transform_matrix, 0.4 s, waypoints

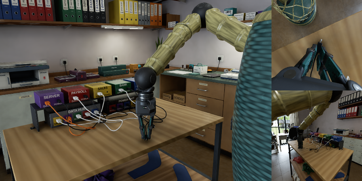R 541 -123 31, -1 2 -100, 88 48 0, 12. Base. Camera 132 565 398, 54 -81 -23, -84 -55 -2
matrix: -0.483 0.876 -0.013 0.541 0.875 0.483 0.016 -0.123 0.020 -0.003 -1.000 0.031; gripper: 0.012
base: 0.000 0.000 0.000

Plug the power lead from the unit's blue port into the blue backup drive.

matrix: -0.078 0.997 -0.009 0.542 0.997 0.078 0.009 -0.171 0.010 -0.008 -1.000 0.159; gripper: 0.000
